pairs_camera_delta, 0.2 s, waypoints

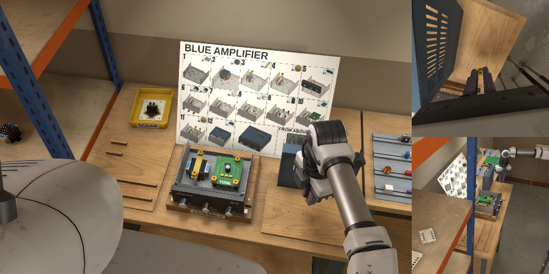R 245 141 975, 4 63 78, 32 73 -60, 13. Base. Camera 961, -4 -63 -77

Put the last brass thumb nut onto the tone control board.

position x=-59 y=-22 z=+10 rotation rx=-0.8 ry=-11.4 rz=-13.9 grip=-6 | base forward=+0 left=+0 turn_left=+0.0
